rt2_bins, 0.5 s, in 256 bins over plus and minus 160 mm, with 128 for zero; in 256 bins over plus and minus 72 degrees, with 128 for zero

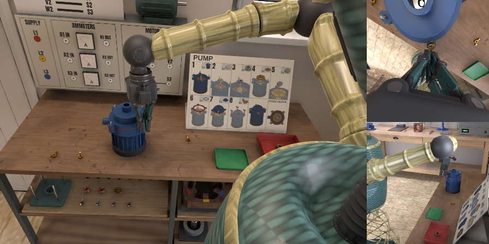R 617 84 165, -14 0 -99, -5 -100 1, 3. Base. Camera -17 257 693, 71 -35 -62, -38 -92 7

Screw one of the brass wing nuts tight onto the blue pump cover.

0 128 129 128 128 128 122 255 128 128 128
